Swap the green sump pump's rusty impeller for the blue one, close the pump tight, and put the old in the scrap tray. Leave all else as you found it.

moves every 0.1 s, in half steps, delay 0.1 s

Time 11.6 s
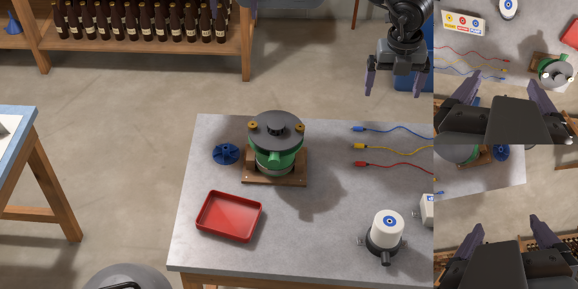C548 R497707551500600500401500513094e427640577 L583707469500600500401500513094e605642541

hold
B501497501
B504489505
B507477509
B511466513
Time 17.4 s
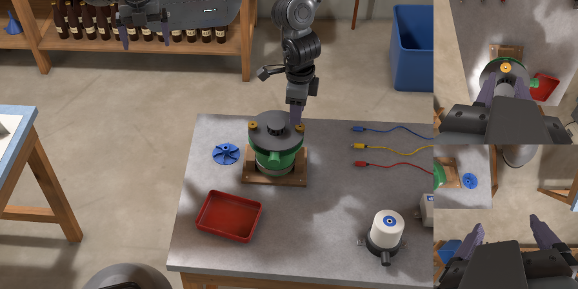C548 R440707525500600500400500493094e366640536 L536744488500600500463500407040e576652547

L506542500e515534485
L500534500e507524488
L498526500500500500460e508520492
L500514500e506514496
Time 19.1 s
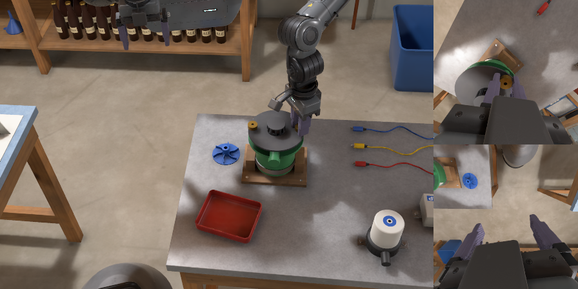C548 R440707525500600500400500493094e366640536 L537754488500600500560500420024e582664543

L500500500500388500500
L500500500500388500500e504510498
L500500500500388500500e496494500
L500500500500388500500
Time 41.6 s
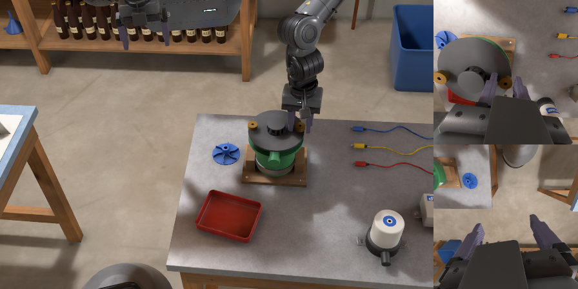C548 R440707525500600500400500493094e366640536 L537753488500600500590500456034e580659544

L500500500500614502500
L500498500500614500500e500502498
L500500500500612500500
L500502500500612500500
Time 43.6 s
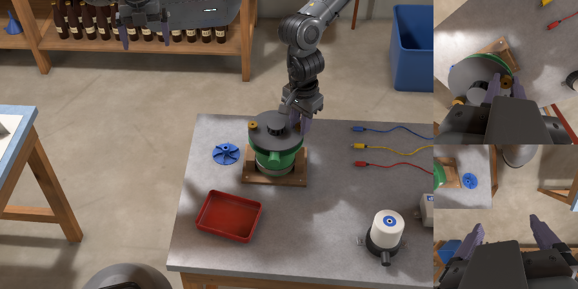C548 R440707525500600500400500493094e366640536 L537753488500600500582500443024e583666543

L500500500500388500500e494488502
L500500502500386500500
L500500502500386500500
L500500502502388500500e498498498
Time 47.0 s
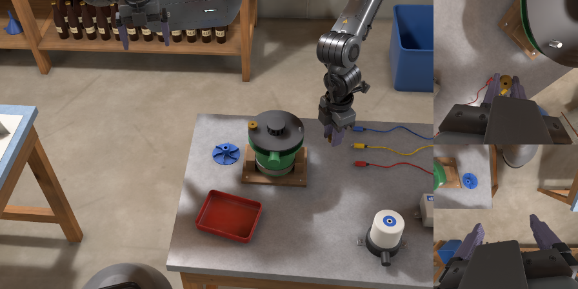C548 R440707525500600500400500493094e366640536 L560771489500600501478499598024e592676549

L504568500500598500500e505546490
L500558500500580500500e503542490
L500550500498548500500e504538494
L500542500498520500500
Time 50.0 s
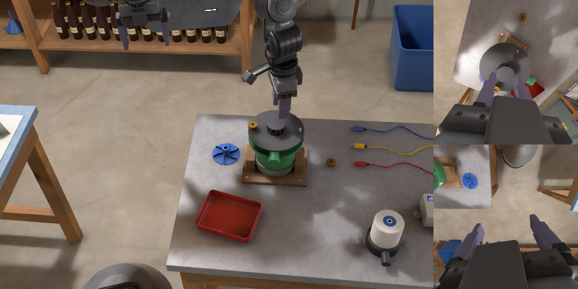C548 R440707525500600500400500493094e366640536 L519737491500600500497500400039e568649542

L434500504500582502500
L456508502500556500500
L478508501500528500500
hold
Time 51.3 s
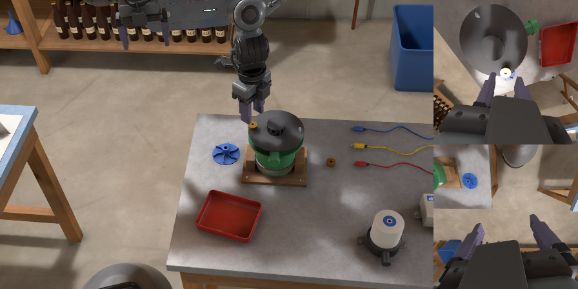C548 R440707525500600500400500493094e366640536 L506746492500600500428500430039e561650536

L500536500
L500528500
L502518500500500500461
L500510500
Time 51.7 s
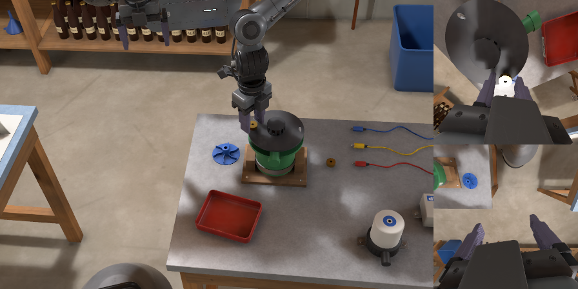C548 R440707525500600500400500493094e366640536 L506753492500600500425500434039e561653533

hold
hold
hold
hold
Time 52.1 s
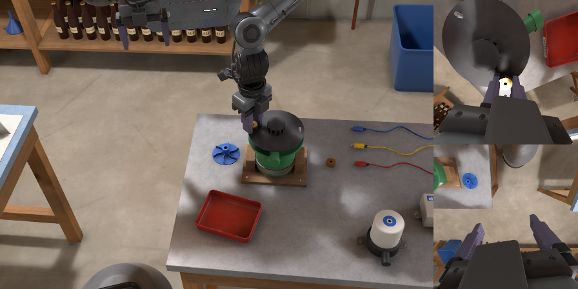C548 R440707525500600500400500493094e366640536 L506754492500600500425500434024e561653533

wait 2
L500498498500452500500
L498498500500404500500
L498498500500388500500
L498498498500388500500
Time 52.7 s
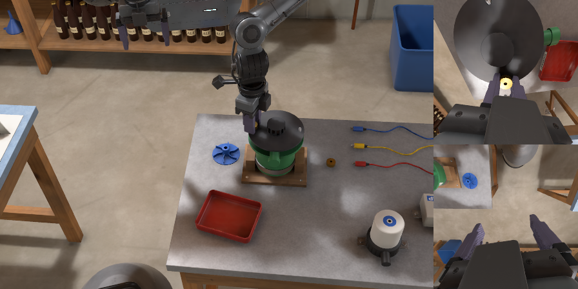C548 R440707525500600500400500493094e366640536 L506754492500600500473500404024e563657532

L500498498500388500500e508514496
L500498498500388500500
L500498500500386500500
L500498500500386500500
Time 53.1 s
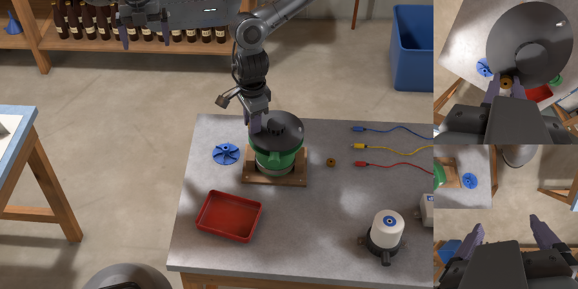C548 R440707525500600500400500493094e366640536 L506754492500600500556500417024e565661530

L500498500500388500500e504510498
L500498500500388500500e496492502
L500498500500388500500
L500498500500388500500e500500500
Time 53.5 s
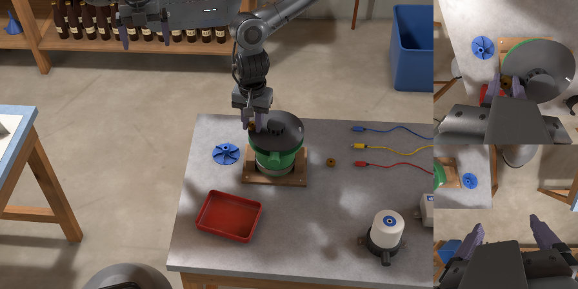C548 R440707525500600500400500493094e366640536 L506754492500600500599500489024e566663530

L500498500500388500500e494490502
L500498500500386500500
L500498500500386500500e502506498
L500498500500388500500e494492502
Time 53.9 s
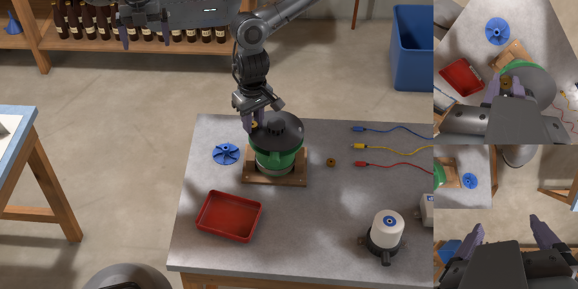C548 R440707525500600500400500493094e366640536 L506754492500600500573500569024e566663530

L500498500502388500500
L500498500502386500500e502508498
L500498500500386500500e496492502
L500498500500388500500e496494500
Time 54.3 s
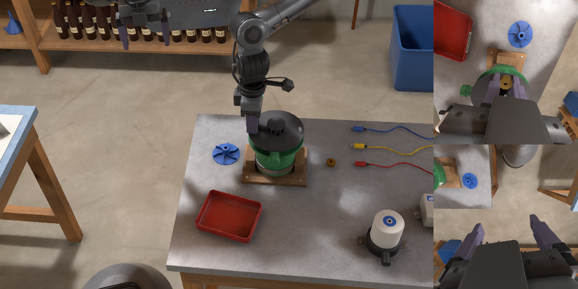C548 R440707525500600500400500493094e366640536 L506754492500600500494500600024e566662531

L500498500500388500500e500502498
L498498500500388500500e496494500
L498498500500388500500e496496500
L498498500500396500510
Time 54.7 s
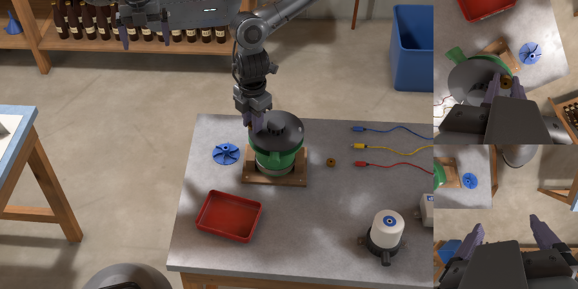C548 R440707525500600500400500493094e366640536 L506754492500600500420500561024e565662531

L500498500500434500500
hold
hold
hold
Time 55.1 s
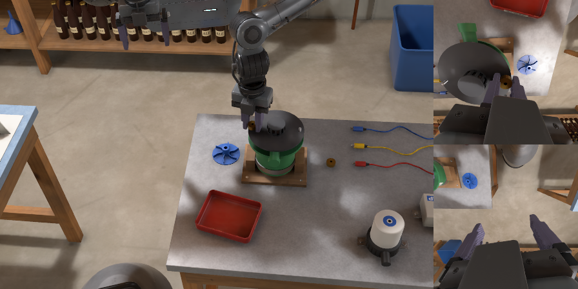C548 R440707525500600500400500493094e366640536 L506754492500600500406500535034e566663530

hold
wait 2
L500502500500548500500e494488502
L498500500500596500500
L500500498500610500500
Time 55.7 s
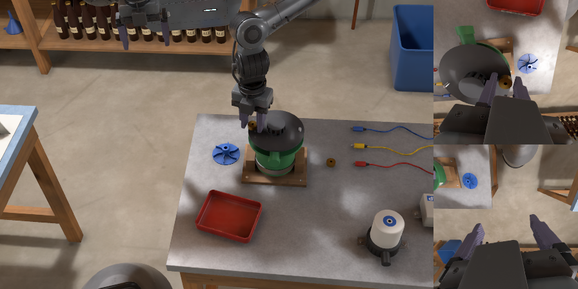C548 R440707525500600500400500493094e366640536 L506754492500600500419500558034e565661531

L500500500500612500500e490482507
L500500500500614500500
L500500500500612500500e488478507
L500500500500612500500
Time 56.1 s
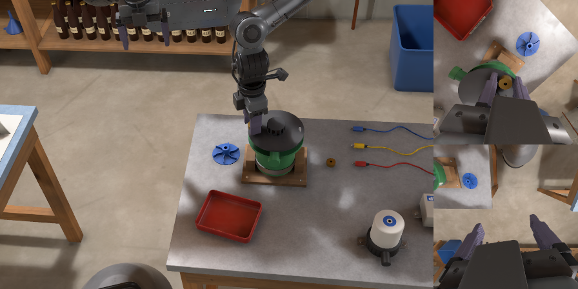C548 R440707525500600500400500493094e366640536 L506754492500600500491500600034e563657532

L500498500500612500500
L500500500500612500500e486478507
L500500500500614500500
L500500500500612500500
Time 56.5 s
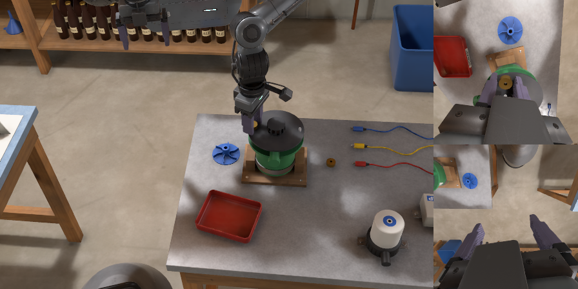C548 R440707525500600500400500493094e366640536 L506754492500600500570500571034e560653533

L500500500500612500500e500498502
L500498500500614500500
L500500500500612500500e504504500
L500500500500612502500
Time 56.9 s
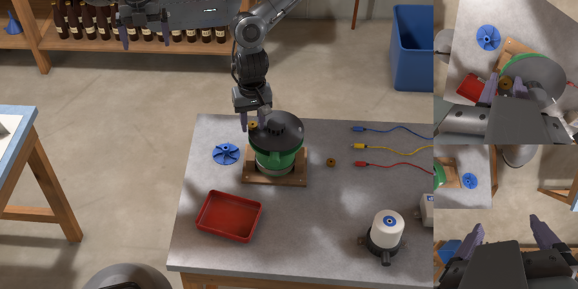C548 R440707525500600500400500493094e366640536 L506754492500600500600500492034e560652534

L500500500500612502500
L500500500500612500500e502502500
L500500500500612500500
L500500500500612500500e502502498
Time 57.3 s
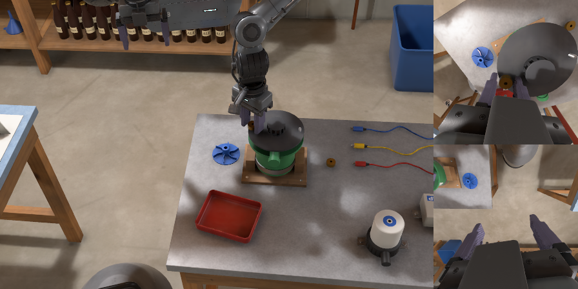C548 R440707525500600500400500493094e366640536 L506754492500600501559501419034e560652534

L500498500500614500500
L500500500500614500500
L500500500500612500500e504504500
L500500500500612500500
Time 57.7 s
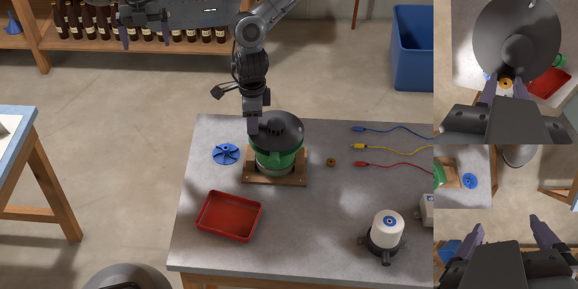C548 R440707525500600500400500493094e366640536 L506754492500600500476500403034e560652534

L500500500500604500466
L500500500500566500500
hold
hold
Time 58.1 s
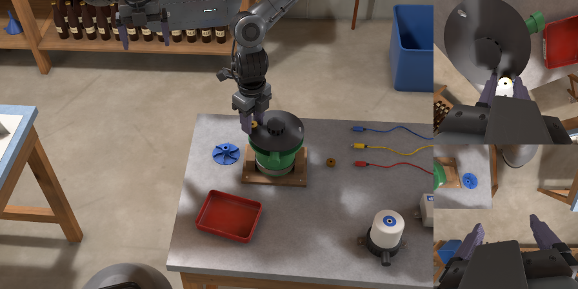C548 R440707525500600500400500493094e366640536 L506754492500600500425500434031e559650534

hold
hold
L500500500500492500500
L500500500500452500500
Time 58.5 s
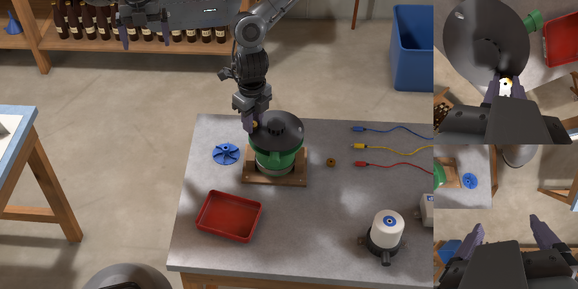C548 R440707525500600500400500493094e366640536 L506754492500600500425500434024e559650534

L500500500500408500500
L500500500500392500500
L500500500500388500500e512516495
L500500500500388500500
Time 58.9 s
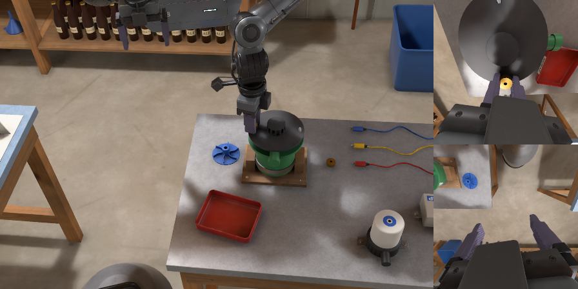C548 R440707525500600500400500493094e366640536 L506754492500600500483500401024e562655533

L500500500500388500500
L500500500500388500500
L500500500500386500500e508514496
L500500500500386500500
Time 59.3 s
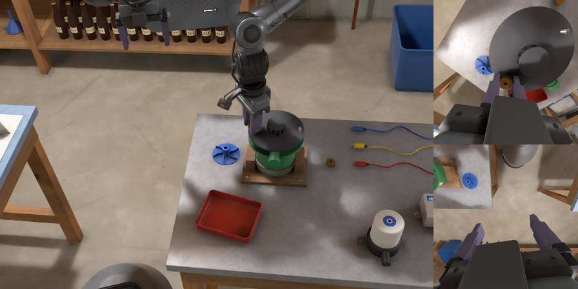C548 R440707525500600500400500493094e366640536 L506754492500600500564500423024e564659531

L500500500500388500500
L500500500500388500500
L500500500500388500500e500500500
L500500500500388500500e494490502
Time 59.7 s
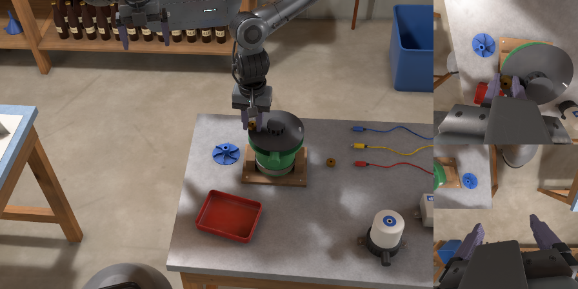C548 R440707525500600500400500493094e366640536 L506754492500600500600500500024e565662531

L500500500500386500500
L500500500500386500500e500504498
L498500500500388500500e494490502
L498500500500388500500
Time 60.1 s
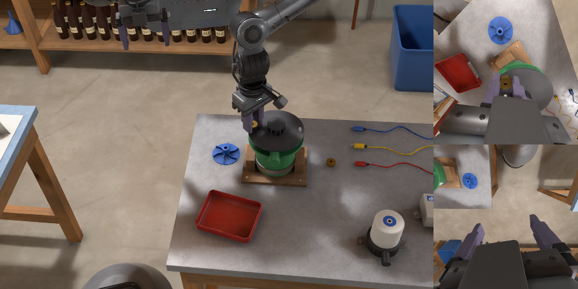C548 R440707525500600500400500493094e366640536 L506754492500600500565500576024e565661531

L498500500500388500500e502506498
L498500500502388500500e496494500
L498500500502388500500
L498500500500386500500e502506498
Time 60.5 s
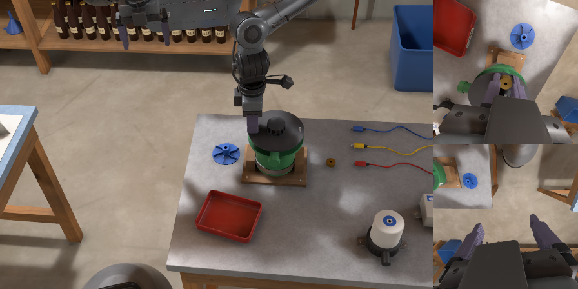C548 R440707525500600500400500493094e366640536 L506754492500600500484500599024e565662530

L498500500500386500500e498494502
L498500500500388500500
L498500500500396500510e504508498
L498500500500436500500
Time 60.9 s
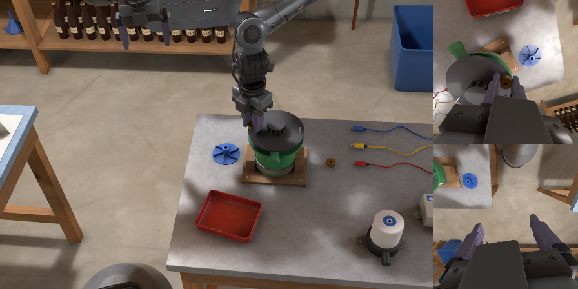C548 R440707525500600500400500493094e366640536 L506754492500600500415500552024e566662530

L500500500500478500500
hold
hold
hold
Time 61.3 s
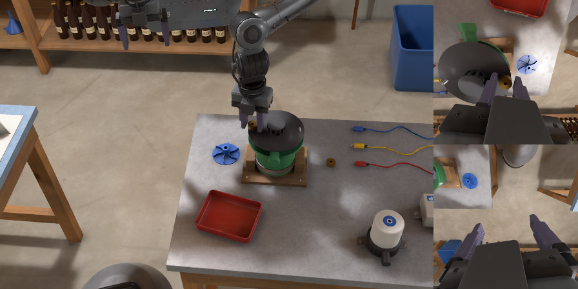C548 R440707525500600500400500493094e366640536 L506754492500600500406500535034e566663530

hold
hold
L500500498500548500500
L500500498500596500500
L500498500500612500500e492480506
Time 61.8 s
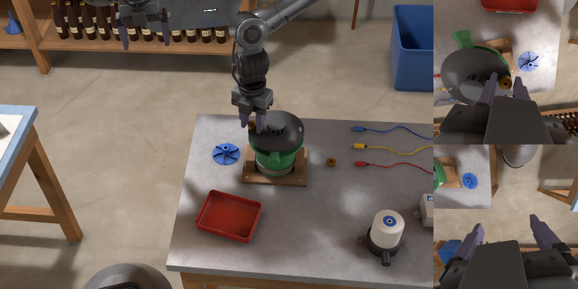C548 R440707525500600500400500493094e366640536 L506754492500600500425500566034e565662530

L500500502500612500500
L500500500500612500500e490478507
L500500500500612500500
L500500500500612500500e490480507
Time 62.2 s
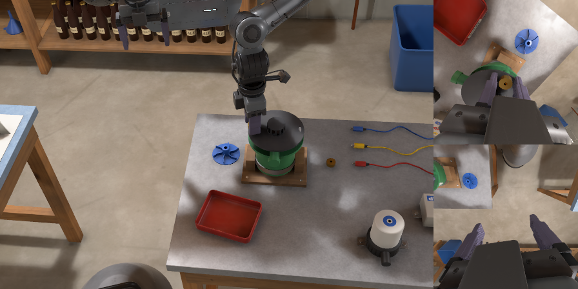C548 R440707525500600500400500493094e366640536 L506754492500600500502500600034e563657532

L500500500500614500500
L500498500500614500500e488478509
L500500500500612500500
L500500500500612500500
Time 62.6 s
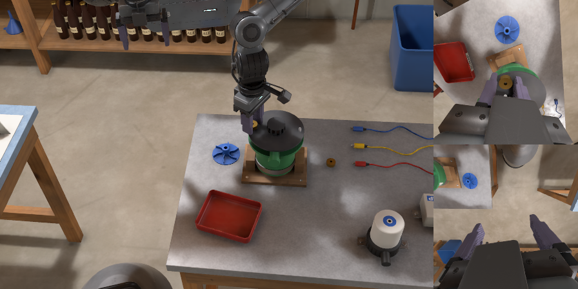C548 R440707525500600500400500493094e366640536 L506754492500600500578500563034e561653533

L500500500500612500500e498496502
L500500500500612500500
L500500500500612500500e500500500
L500500500500612500500
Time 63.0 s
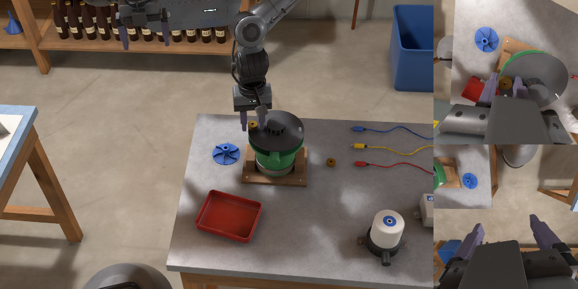C548 R440707525500600500400500493094e366640536 L506754492500600500598500482034e560652534

L500500500500612502500
L500498500500614502500e504504500
L500500500500612500500
L500502500500612500500e498502498
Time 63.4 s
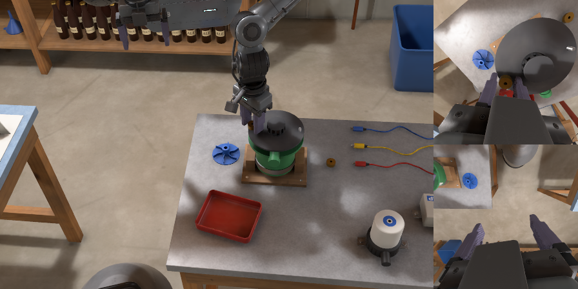C548 R440707525500600500400500493094e366640536 L506754492500600500550500413034e560651534

L500500500500614500500e502504498
L500500500500612500500
L500500500500612500500e502502498
L500500500500612500500
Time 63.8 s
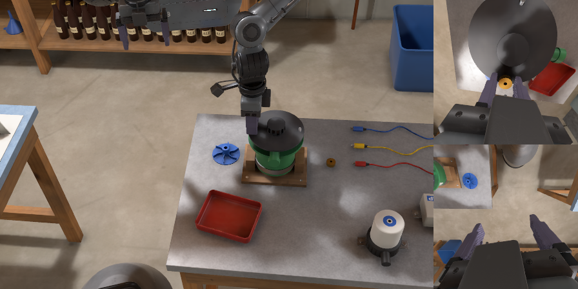C548 R440707525500600500400500493094e366640536 L506754492500600500466500406034e560652534

L500500500500604500466
L500498500500564500500
L500500500500522500500
hold
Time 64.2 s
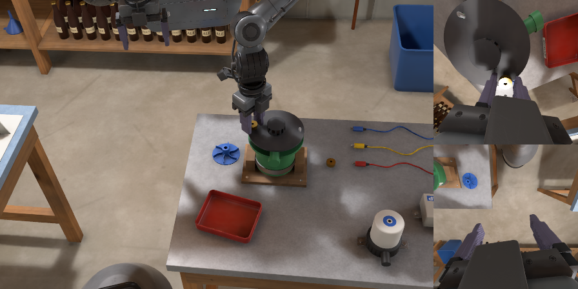C548 R440707525500600500400500493094e366640536 L506754492500600500425500434027e559650534

hold
hold
L500500500500492500500
L500500500500452500500
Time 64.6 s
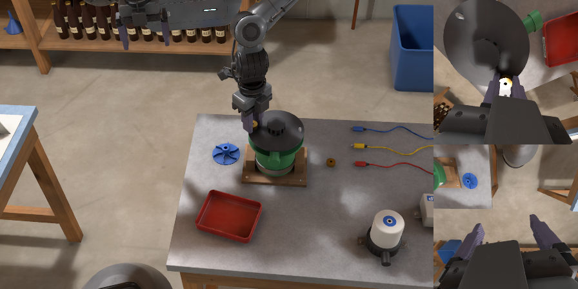C548 R440707525500600500400500493094e366640536 L506754492500600500426500433024e559650534

L500500500500408500500
L500500500500390500500
L500500500500388500500e512518495
L500500500500388500500
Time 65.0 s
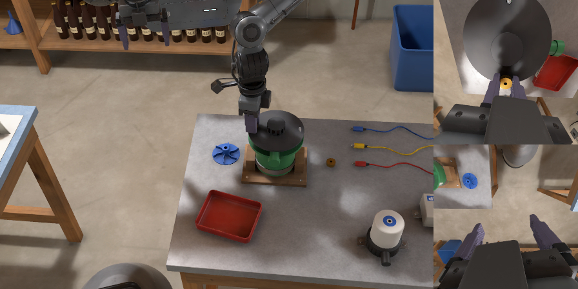C548 R440707525500600500400500493094e366640536 L506754492500600500494500400024e562655533

L500500500500388500500
L500500500500388500500
L500500500500388500500e508516496
L500500500500388500500
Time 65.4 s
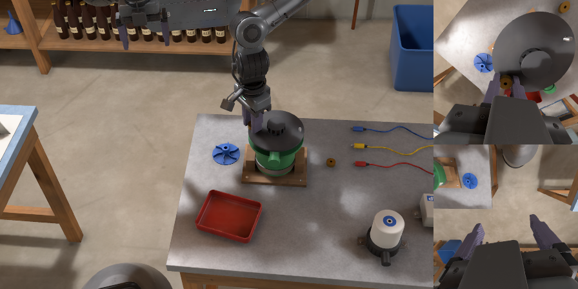C548 R440707525500600500400500493094e366640536 L506754492500600500572500431024e564659531

L500500500500386500500
L500500500500386500500e506516494
L500500500500388500500e498498498
L500500500500388500500e496494500
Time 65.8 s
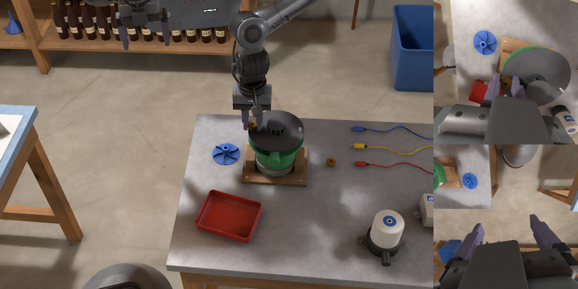C548 R440707525500600500400500493094e366640536 L506753492500600500599500511024e565661531

L500500500500388500500
L500500500500388500500e496498500
L500500500500388500500e494492502
L500500500500388500500
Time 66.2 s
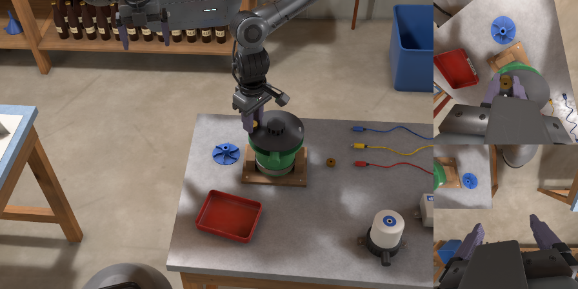C548 R440707525500600500400500493094e366640536 L506753492500600500556500583024e565661531

L500500500500386500500e498502498
L500500500502386500500e494492500
L500500500502388500500
L500500500500388500500e500504498
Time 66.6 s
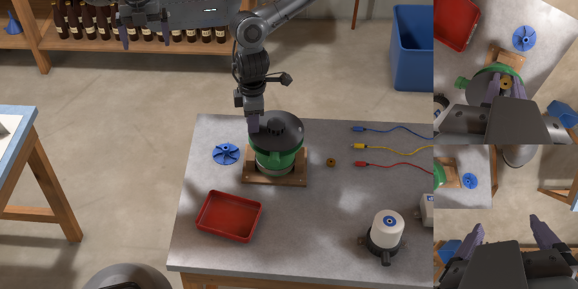C548 R440707525500600500400500493094e366640536 L506753492500600500473500596024e566662530

L500500500500388500500e496492502
L500500500500388500500
L500500500500394500510e504512496
L500500500500434500500
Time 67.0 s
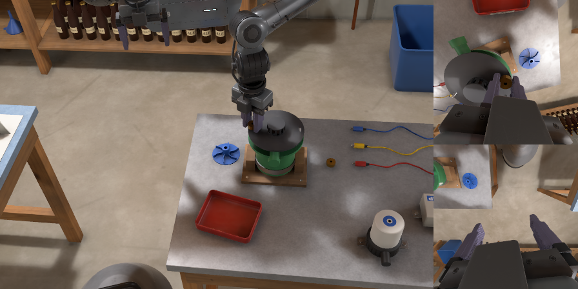C548 R440707525500600500400500493094e366640536 L506753492500600500410500544024e566662530

L500500500500478500500
hold
hold
hold
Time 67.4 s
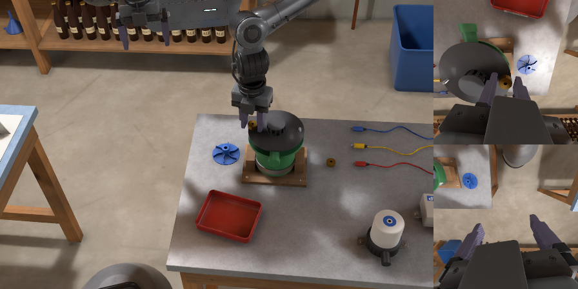C548 R440707525500600500400500493094e366640536 L506753492500600500406500535034e566663530

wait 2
L500500500500548500500
L500500500500596500500e492484504
L500500500500612500500
L500500500500612500500
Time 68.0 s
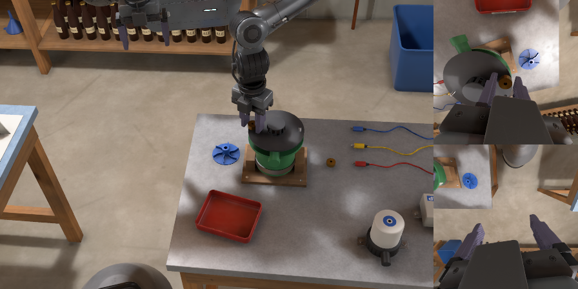C548 R440707525500600500400500493094e366640536 L506753492500600500432500574034e565660531

L500500500500612500500e490480507
L500500500500614500500
L500500500500612500500e488478507
L500500500500612500500
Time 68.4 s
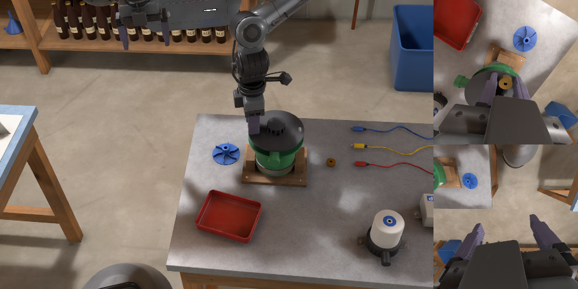C548 R440707525500600500400500493094e366640536 L506754492500600500513500599034e563656532

L500500500500612500500
L500500500500612500500e486480507
L500500500500612500500
L500498500500612500500e496494502
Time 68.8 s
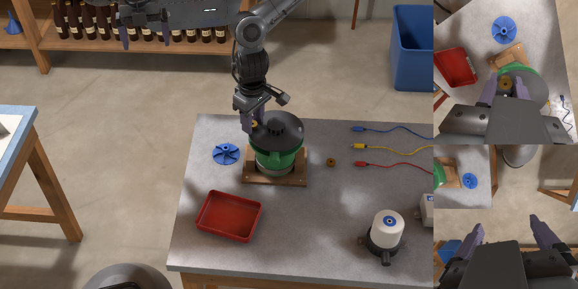C548 R440707525500600500400500493094e366640536 L506753492500600500584500555034e560652534

L500500500500614500500
L500500500500614500500
L500500500500612500500e502502500
L500500500500612502500
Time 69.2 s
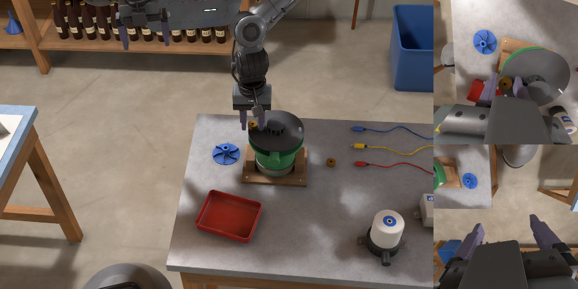C548 R440707525500600500400500493094e366640536 L506753492500600500592500461034e560651534

L500500500500612502500e504504500
L500498500500612500500
L500500500500612500500e498502498
L500500500500614500500e504506498
